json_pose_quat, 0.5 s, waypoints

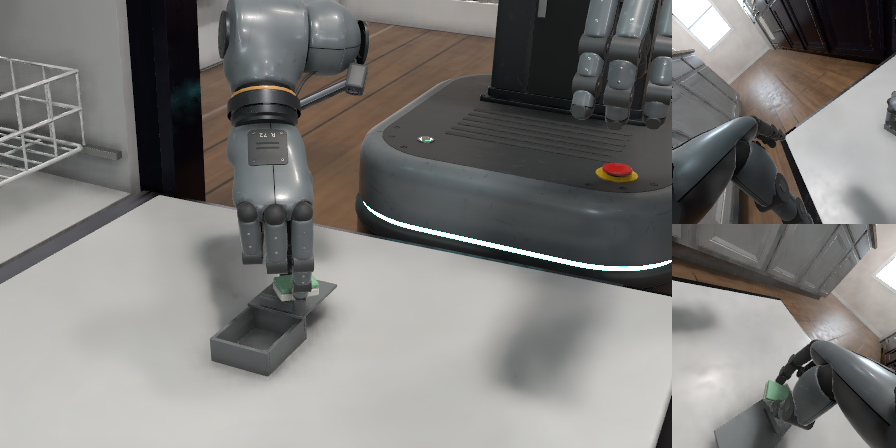R 539 -91 79, -1 3 -100, 85 52 1, 10, tips 16 28 123, 25 64 125, 6 44 66, -13 42 58. L 513 166 291, 0 0 -100, -100 0 0, 96, tips 17 13 122, 29 -106 123, 6 -107 125, -18 -107 121. Camera 1179 274 473, -81 -40 -42, -45 89 2
{"right": {"position": [0.539, -0.091, 0.079], "rotation": [0.011, -0.490, -0.872, -0.013], "gripper": 0.010, "thumb": [0.016, 0.028, 0.123], "index": [0.025, 0.064, 0.125], "middle": [0.006, 0.044, 0.066], "ring": [-0.013, 0.042, 0.058]}, "left": {"position": [0.513, 0.166, 0.291], "rotation": [0.000, -0.707, 0.707, 0.000], "gripper": 0.096, "thumb": [0.017, 0.013, 0.122], "index": [0.029, -0.106, 0.123], "middle": [0.006, -0.107, 0.125], "ring": [-0.018, -0.107, 0.121]}}

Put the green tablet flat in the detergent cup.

{"right": {"position": [0.565, -0.117, 0.054], "rotation": [0.010, -0.483, -0.875, -0.014], "gripper": 0.000, "thumb": [0.018, 0.039, 0.121], "index": [0.024, 0.053, 0.122], "middle": [0.006, 0.044, 0.064], "ring": [-0.013, 0.042, 0.056]}}
